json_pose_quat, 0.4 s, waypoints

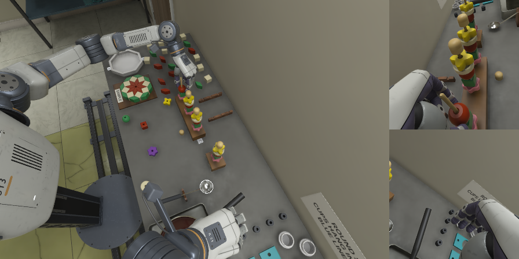R 575 -199 278, 0 0 -100, 98 20 0, 70, tips 15 5 124, 21 89 126, 4 90 126, -12 90 121, -28 92 108. L 573 339 122, -20 -18 -96, -67 74 1, 19, tips 15 -22 124, 15 -68 126, 7 -44 67, -10 -41 59, -22 -40 54. Camera 536 -194 773, 7 44 -89, 98 -18 -1
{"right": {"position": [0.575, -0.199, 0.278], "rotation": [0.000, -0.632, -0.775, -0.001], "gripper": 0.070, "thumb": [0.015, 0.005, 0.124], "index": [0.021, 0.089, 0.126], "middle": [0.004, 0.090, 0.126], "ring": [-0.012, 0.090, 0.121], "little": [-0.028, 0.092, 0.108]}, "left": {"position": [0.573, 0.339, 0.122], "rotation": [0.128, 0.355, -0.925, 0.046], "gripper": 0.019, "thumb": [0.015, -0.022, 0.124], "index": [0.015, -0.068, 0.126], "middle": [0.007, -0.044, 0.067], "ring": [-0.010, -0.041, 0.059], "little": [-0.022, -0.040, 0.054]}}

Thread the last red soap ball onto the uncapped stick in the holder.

{"right": {"rotation": [0.006, -0.631, -0.775, 0.003], "thumb": [0.015, 0.005, 0.125]}, "left": {"position": [0.573, 0.339, 0.124], "rotation": [0.122, 0.352, -0.927, 0.047], "gripper": 0.028, "thumb": [0.015, -0.014, 0.124], "index": [0.015, -0.077, 0.126], "middle": [0.007, -0.044, 0.068], "ring": [-0.010, -0.041, 0.060], "little": [-0.021, -0.040, 0.054]}}
